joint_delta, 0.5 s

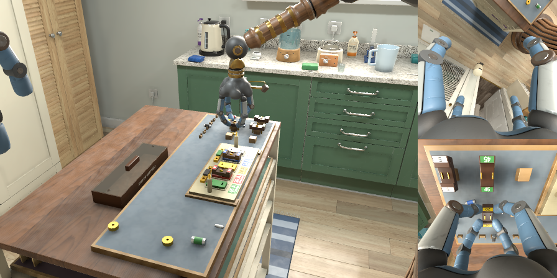R joints 64 77 -118 88 77 -62 -24, 643 -465 59, 0 0 -100, 58 81 0, 36, tips 0 -27 178, 29 1 178, 1 29 178, -28 -1 178. L joints -19 101 81 112 -104 -94 -5, 522 552 511, 0 0 -100, 0 -100 0, 195, tips 0 110 179, 110 0 179, 0 -110 179, -110 0 179. Torso joints 566. Base. Camera 92 719 664, 44 -77 -46, -87 -48 -2

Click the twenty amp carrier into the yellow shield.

R513548520569521472535485t500507497i488496495m499489495r510503496 L500500500500500500499500 B500500500
